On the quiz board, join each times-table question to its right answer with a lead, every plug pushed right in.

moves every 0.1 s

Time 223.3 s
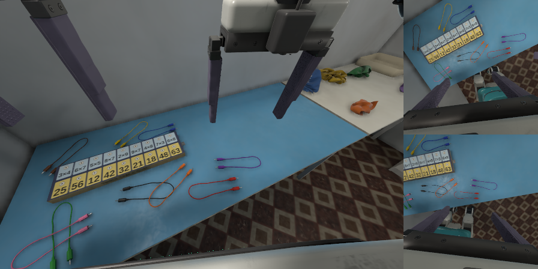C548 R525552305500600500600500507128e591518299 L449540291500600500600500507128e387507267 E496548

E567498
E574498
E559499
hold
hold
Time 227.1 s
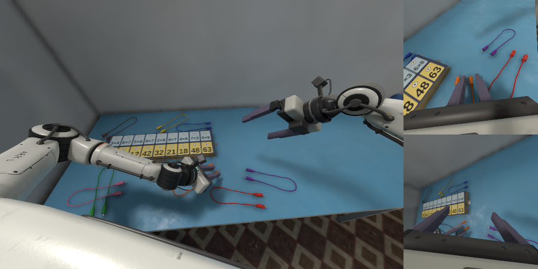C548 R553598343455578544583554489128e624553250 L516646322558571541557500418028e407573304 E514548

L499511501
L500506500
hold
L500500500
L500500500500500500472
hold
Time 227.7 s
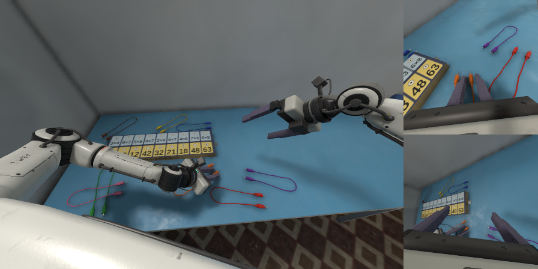C548 R553598343455578544583554489128e624553250 L516649322558571541557500418028e407574303 E514548

hold
hold
hold
hold
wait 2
L499487502497498499500
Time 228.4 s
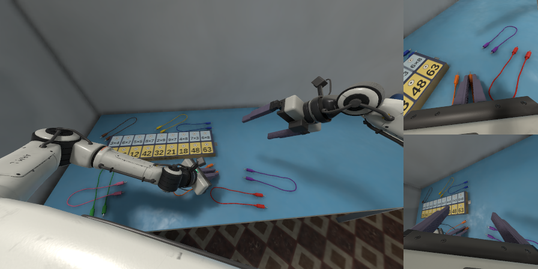C548 R553598343455578543583554489128e624553250 L516648322558571541558500418012e407575303 E514548

L497472505493495497500e492481505
L492464511483488491500e483472503
L488463517473481486500e477468499
L486468520468477485500
L486476521467476486500
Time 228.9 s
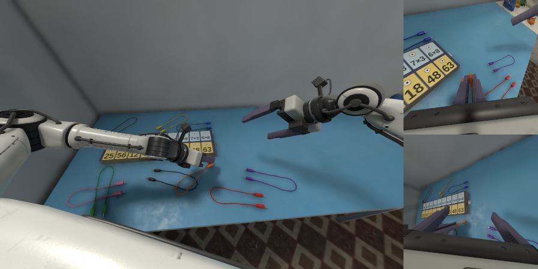C548 R553598343455578544583554489128e624553250 L510630330562573528575457450012e398561303 E514548

L487483521467476488500
L487487521467476490500
L486490520467476491500
L486493519466476492500
L486496520465475494500
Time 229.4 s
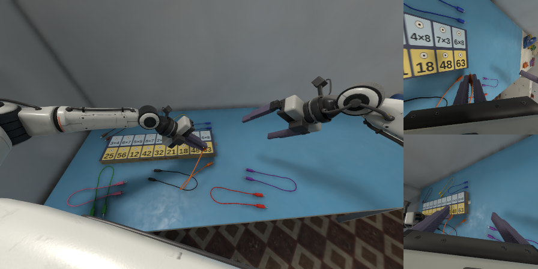C548 R553598343455578544583554489128e624553250 L502624341566575511571434524012e393554302 E514548

L485498521463474495500
L485501521461473496500
L485505522460473498500e514504509
L485511523460473501500
R500500500 L486517522463474503500
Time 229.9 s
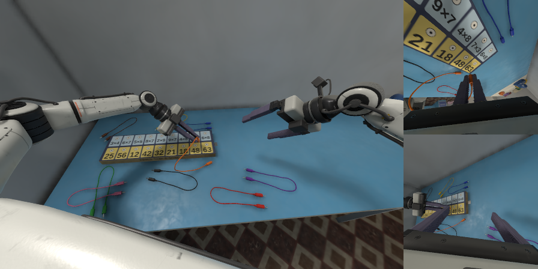C548 R553598343455578544583554489128e624553250 L494628354568572489538478590012e400557306 E514548

L489523516472481503500
L493524510483488502500
L497517505493494501500
L498508501
hold
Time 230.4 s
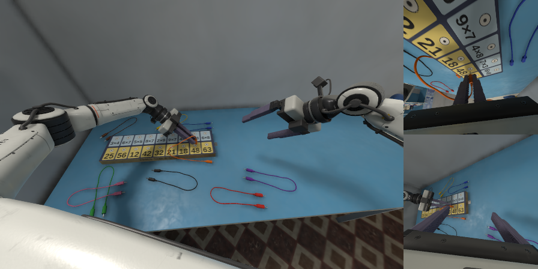C548 R553598343455578544583554489128e624553250 L491636357569571484523500597012e408562309 E514548

hold
hold
L499503502499500501500
L498506503
L498506502
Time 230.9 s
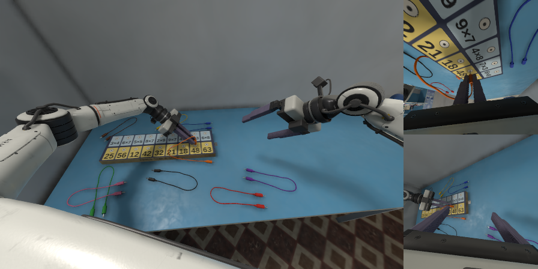C548 R553598343455578544583554489128e624553250 L491637358568571483524501597012e409563309 E514548

L499505501
L499508500
L499511500
hold
hold
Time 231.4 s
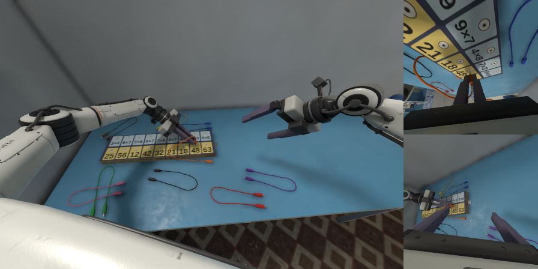C548 R553598343455578544583554489128e624553251 L491637359570570483524501597012e409564309 E514548

L499505499
L499499500
L498498500
L499497500
L498501500
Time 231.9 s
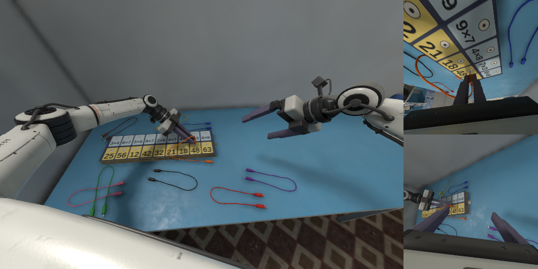C548 R553598343455578544583554489128e624553250 L490637358568571483524501597012e408563309 E514548

L499503501
L500505500
L500506499
hold
hold
hold
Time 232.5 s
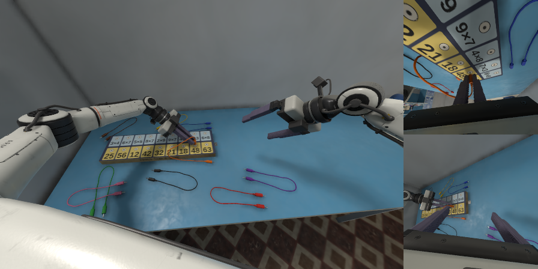C548 R553598343455578544583554489128e624553250 L490638358569571483523500597012e409564309 E514548

L498508499
L498513498499501502500e505501502
L497514498
L496514497
L495515496500500504500
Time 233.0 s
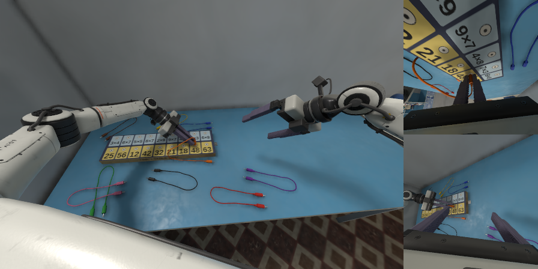C548 R553597343455578544583554489128e624553251 L490640358569570483524501597012e410564309 E514548

L496512496
L495512496
hold
hold
L498506498499501502500
L500501500499500501518
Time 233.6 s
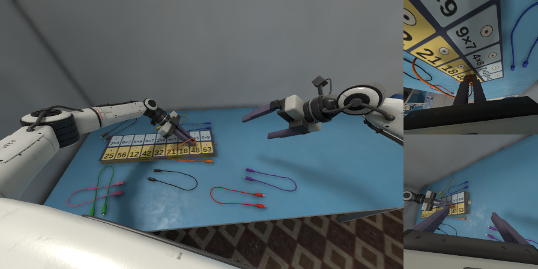C548 R553597343455578544583554489128e624553251 L490640358569570483523500597012e409564309 E514548

L500500500
L500499500
hold
R501500500501500499500 L499498501501501500500
R509500502505497494500 L492489502
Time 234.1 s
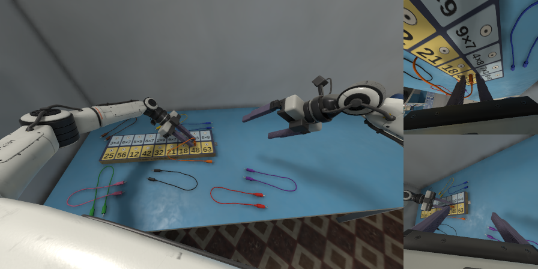C548 R554597343456578544584553491128e624553250 L489639358568571483524500597030e409564309 E514548

R519500504509493488500 L483476504503502499500
R530500506514489479500 L476461503511510498500
R537501508517486472500 L474454501519519497500
R541500509517485469500 L483460497526527496500e480480492
R540500509515485469500 L495473492532533496500
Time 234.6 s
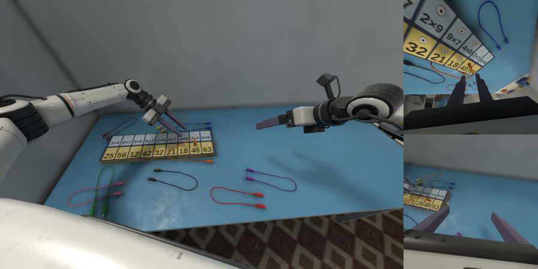C548 R573598347480578559597507522128e627550246 L479620358567573485553468579030e398555305 E514548

R532500507511488475500 L505485490534536496500
R522500505507492482500 L510493489533536496490
R513500503504496489500 L514499487533536496500
R505500501 L517503486533537496500e499502499
L520506486533537497500e502502501
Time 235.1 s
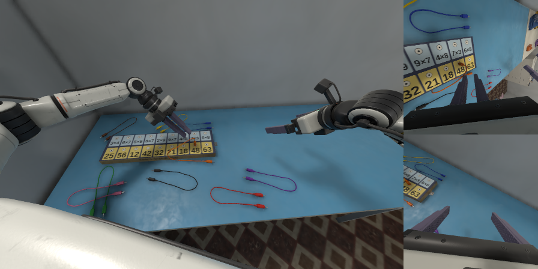C548 R581597349492576565593482533128e629549243 L486617351563577488577436496020e395554303 E514548

L522509486533537497500e503505501
L522513486532537497500
L523516485531538498500
L525519485531538498500
L526522485531538498500
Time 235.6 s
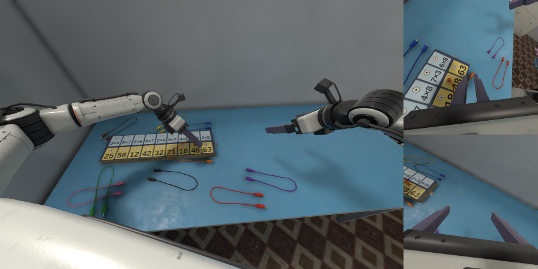C548 R581597349492576565593482532128e628549243 L499626343559580492540462417020e399559304 E514548

L527527485531538498500e515512506
L526531485529537499500
L519532488521528500500
L512528493513517500500
L506517498507507499500
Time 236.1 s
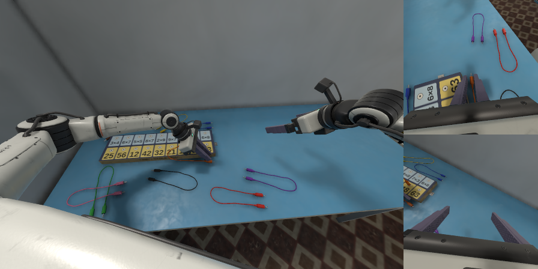C548 R581597349492576565593482532128e628549243 L510641337557582494490500401020e407567307 E514548

L501507500
L499502500500500500500
hold
hold
L500500500
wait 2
L500510499
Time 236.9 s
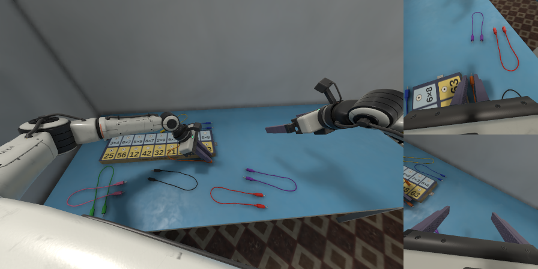C548 R581597349492576565593482532128e628549243 L510642337557582495490501401020e407568306 E514548

L500518499499500500500
L501517499
L500511500
L500506500
hold
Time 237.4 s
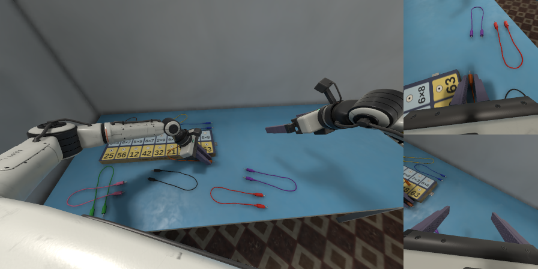C548 R581597349492576565593482532128e628549243 L510649337557582494490500401020e409571306 E514548

hold
L499500500500500501480
hold
hold
hold
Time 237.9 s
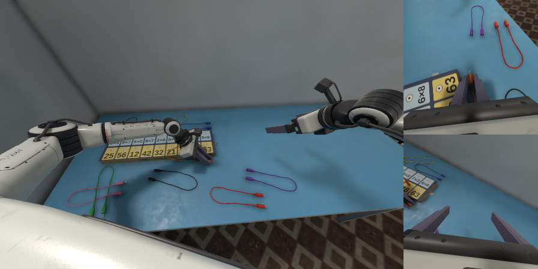C548 R581597349492576565593482532128e628549243 L510649337557582494490500401019e409571306 E514548

hold
hold
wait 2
L500486502502501501500
L500471505506502503500e496480506
L499460514515506509500
